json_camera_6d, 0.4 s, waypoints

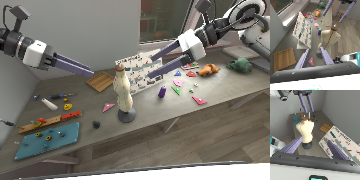R 75 -102 380, -74 32 59, 20 -73 65, 116. L -199 -78 382, 64 23 73, 56 51 -65, 49. Base. Camera 1352, 0 -66 -75
{"right": {"position": [0.075, -0.102, 0.380], "rotation": [-0.641, -0.600, -0.478, 0.201, -0.733, 0.650], "gripper": 0.116}, "left": {"position": [-0.199, -0.078, 0.382], "rotation": [0.521, -0.831, -0.194, 0.563, 0.505, -0.654], "gripper": 0.049}, "base": [0.000, 0.000, 0.000]}

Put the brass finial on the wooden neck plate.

{"right": {"position": [0.033, -0.022, 0.437], "rotation": [-0.635, -0.403, -0.660, -0.204, -0.736, 0.646], "gripper": 0.116}, "left": {"position": [-0.307, -0.045, 0.463], "rotation": [0.372, -0.910, 0.181, 0.835, 0.243, -0.494], "gripper": 0.049}, "base": [0.000, 0.000, 0.000]}
